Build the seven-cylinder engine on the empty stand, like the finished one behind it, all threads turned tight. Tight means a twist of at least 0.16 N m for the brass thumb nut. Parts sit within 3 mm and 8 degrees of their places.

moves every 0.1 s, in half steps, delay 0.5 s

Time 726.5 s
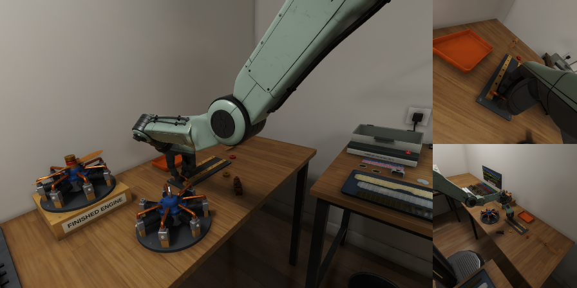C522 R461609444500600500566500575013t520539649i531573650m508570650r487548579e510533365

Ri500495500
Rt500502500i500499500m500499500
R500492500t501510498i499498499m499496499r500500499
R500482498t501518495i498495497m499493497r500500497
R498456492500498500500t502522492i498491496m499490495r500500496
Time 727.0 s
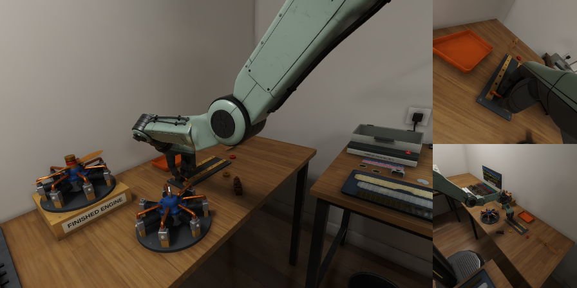C522 R461609443500600500566500575007t520541649i531567650m509566650r487548579e510533365

R495432480500494498500t502520493
R490424458500490498500i498489496m499490495r500500497
R483426439498486500500r500500497
R476444415498480500500r500500497
R471466393500474498500i498490496r500501497
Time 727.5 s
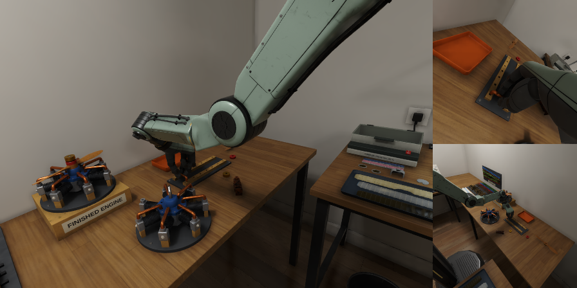C522 R461606443500600500566500575004t520543649i530566650m508566650r487548577e511533365

R469484379500470498500r500501497
R467496375498470500500
R469502385498472500500r500501497
R474504401498474500500
R481518425498480500500
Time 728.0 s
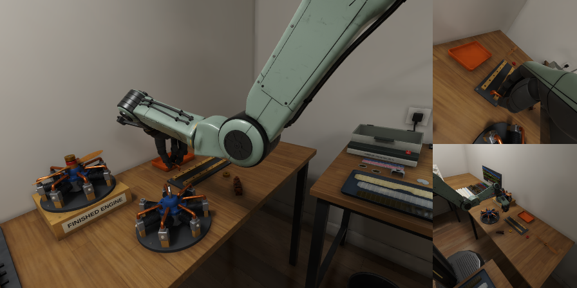C522 R457588427500600500555500584003t520544649i530566650m508566649r487548572e515540355

R488532450498488500500r500502499
R493532474
R496524492498498500500
R500514500
R500506500
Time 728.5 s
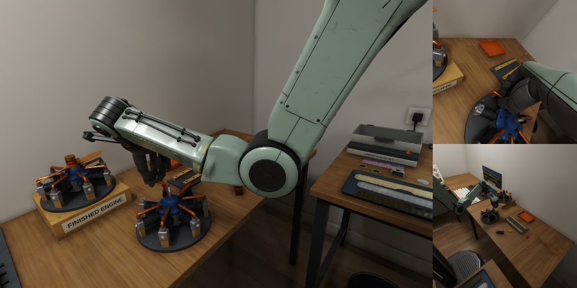C522 R449587397500600501531499595003t520544649i530566650m508566649r487550568e523546339

hold
hold
R500502498504498498500
R500504496506496496500
R500506496
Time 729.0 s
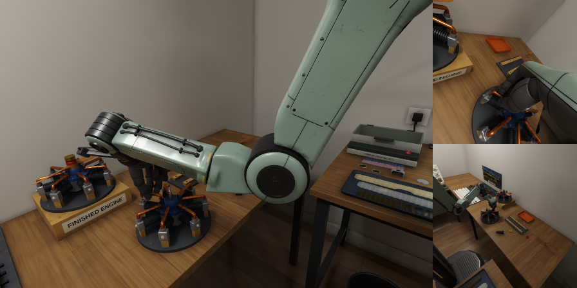C522 R447594392500600500528500596003t520544649i530566650m508566649r487552567e525547337

R500508498502500498500
R500508500
R500508500
R500508500
R500508500
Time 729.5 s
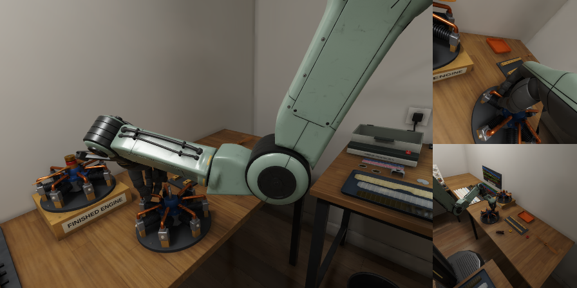C522 R447594392502600502526497597003t520544649i530566650m508566649r487552567e525548336

R500504500
hold
hold
Rt500510497i499495498m500495498
R500500500t501500500i500500501m500499500
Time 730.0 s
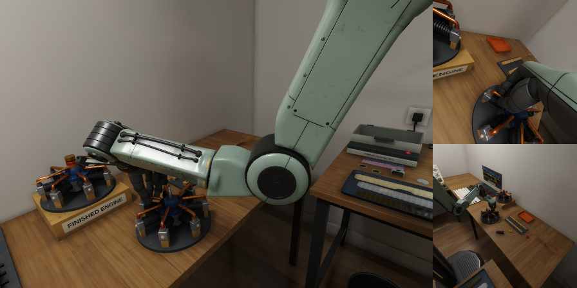C522 R447597391502600503526497596003t520544649i530566650m508566649r487552567e525547336

Rt500499500i500501500m500501500
hold
Rt500500499i500501499m500501499
Rt500499500i500501500m500501500
Rt500495500i500506500m500506500r500500501
Rt500494500i500507500m500508500r500498505
Rt500496500m500506500r500499506
R500498500t500501500i500502500m500502500r500499506
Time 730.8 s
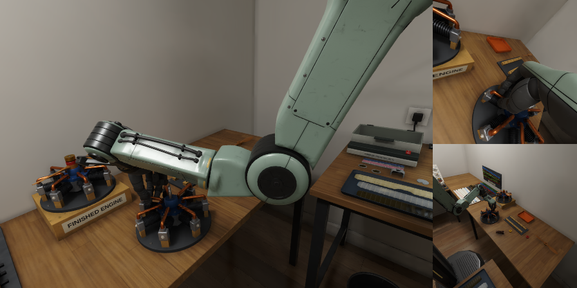C522 R447597392502600503526497596007t520541648i531568650m508567649r487552567e525548336

R500490500t500498500i500503500m500503500r500499506
R502478502t500495500i500506500m500506500r500498505
R508452510500498500500t500491500i500510500m500509500r500498504
R519428519500494500500t500489500i500511500m500511500
R540424538500488500500t500489500i500511500m500511500
R561434561500484500500t500490500i500510500m500510500r500500501
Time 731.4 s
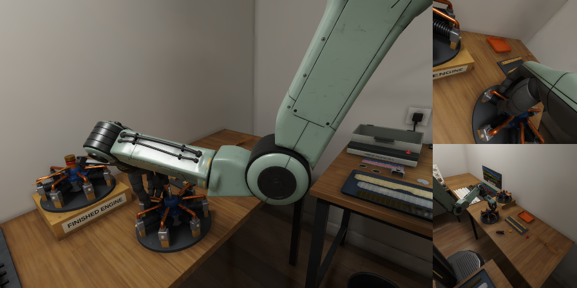C522 R447596391502600503526497596019t520537649i531574650m508575650r487550574e525548336

R580458581500480500500
R590484590500476500500
R590498592500476500500
R588500588500478500500
R586500586500478500500
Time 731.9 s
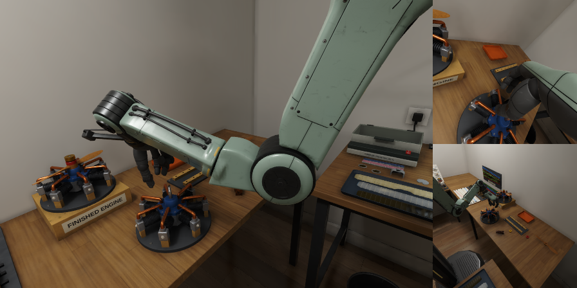C522 R454581398502600503520497598047t519523649i531589650m508589649r487548579e528548337

R584500584502478500500
R582502585502478500500
R582502585500478500500
R584500584500478500500
R586500584502478500500
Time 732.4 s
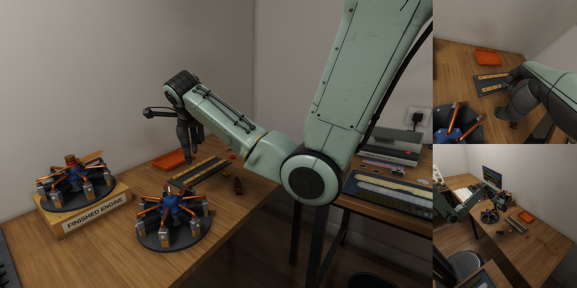C522 R478577422501600502498498600056t519519649i531594650m508594650r487548580e542552339

R586500588502478500500
R586500590500478500500
R586500588500478500500
R575500575502480500500
R559498558502486498500
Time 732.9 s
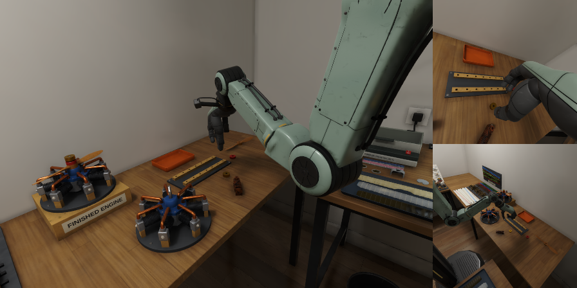C522 R501577446500600501476499597056t519519649i531594650m508594650r487548580e548552345

R534498535502492498500
R515498515502496500500
hold
hold
R500500500
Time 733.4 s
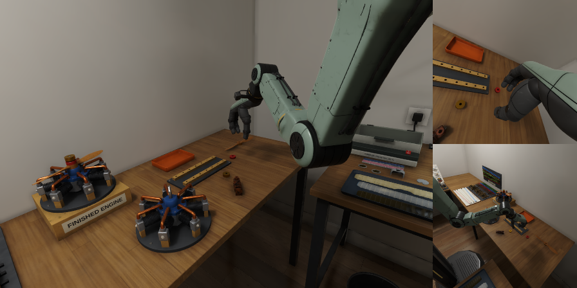C522 R523577469499600501456499590056t519519649i531594650m508594650r487548580e553547361

hold
B501500500
B507500500
B518500500
B531500500
B541500501
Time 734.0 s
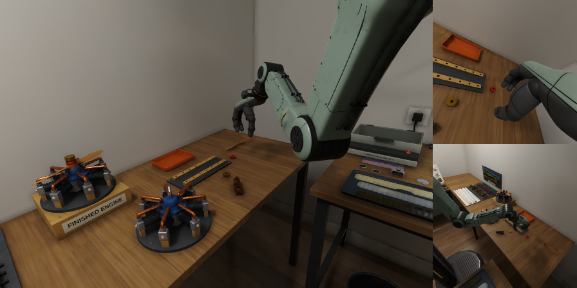C522 R526577472499600501454499589056t519519649i531594650m508594650r487548580e554546365

B548500501
B552500500
B552500500
B549500500
B543500501
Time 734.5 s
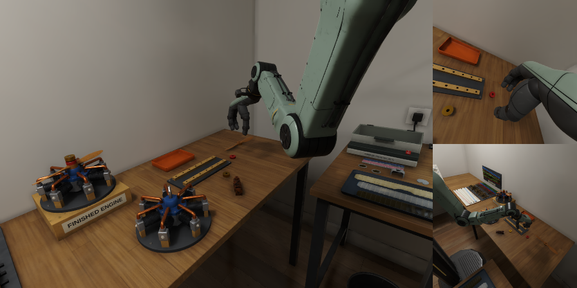C522 R519576478499600502454498589056t519519649i531594650m508594650r487548580e548546370

B534500501
B522500500
R504496496500500500500 B509500500
hold
hold
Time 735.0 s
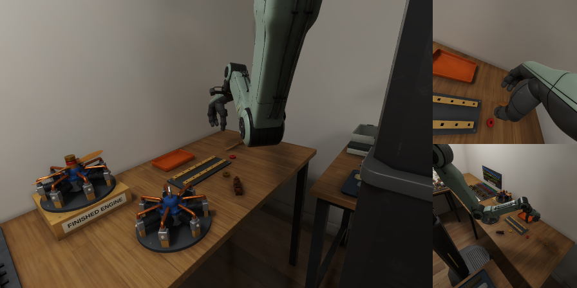C522 R498577497500600501454499589056t519519649i531594650m508594650r487548580e527546388

hold
hold
hold
hold
hold
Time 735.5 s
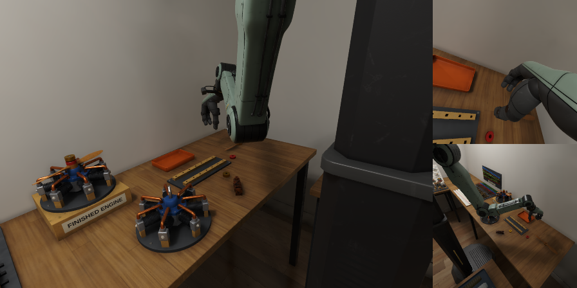C522 R492577502500600501454499589056t519519649i531594650m508594650r487548580e519546395

hold
hold
hold
R500508500e500508500
R500522500e500522500
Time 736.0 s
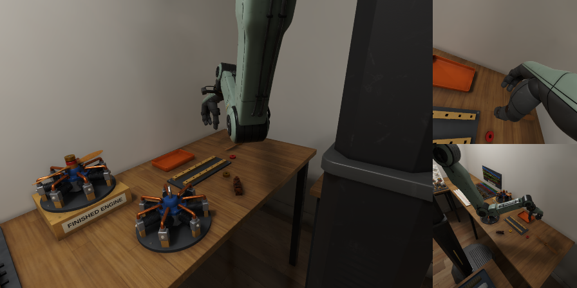C522 R492577502500600501454499589056t519519649i531594650m508594650r487548580e520546395

R500538500e500536500
R500548500e500542498
R500550500e500542498
R500544500e500540498
R500538498e500540500
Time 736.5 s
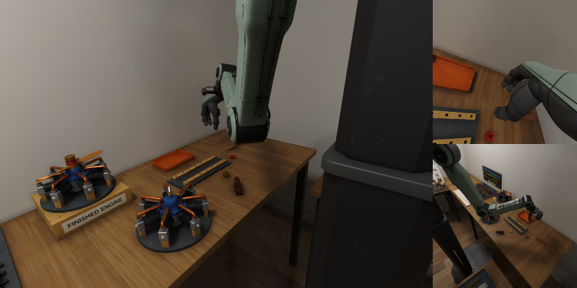C522 R492578502500600501454499589056t519519649i531594650m508594650r487548580e520546395

R500538498e500540500
R500538500e500540500
R500530500e500538502
R500516500e500528504
hold
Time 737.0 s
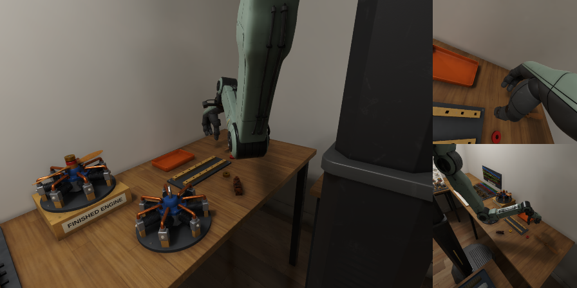C522 R492591502500600501454499589056t519519649i531594650m508594650r487548580e520557395

hold
hold
hold
R504502504
R510504510500498500500
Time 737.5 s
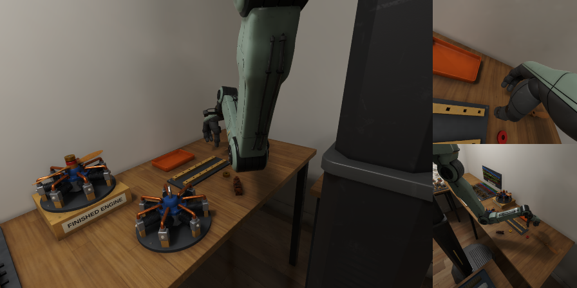C522 R492598502500600501454499589056t519519649i531594650m508594650r487548580e520567395

R525506525500494500500
R542508540500488500500
R561504561500484500500
R573502575500480500500
R575500575500480500500
R571498569500482500500
